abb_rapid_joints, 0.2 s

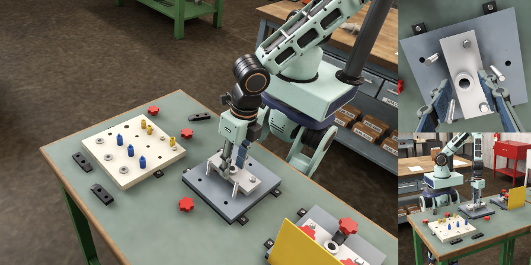R joints -61 42 -57 124 54 45 58, 412 94 936, 0 0 -100, -100 2 0, 48. Torso joints 423. Base. Camera 907 434 1543, -55 -53 -65, -73 68 7
MoveAbsJ [-61.1,42.4,-57.3,123.9,54.0,44.6,58.4], vmax, fine, tool0;
g_MoveTo 48.5;
Set_torso [423.4];
Set_base [0.0,0.0,0.0];

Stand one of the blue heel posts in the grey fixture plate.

MoveAbsJ [-62.2,41.3,-59.0,123.9,52.3,45.6,59.5], vmax, fine, tool0;
Set_base [-0.1,0.0,0.0];
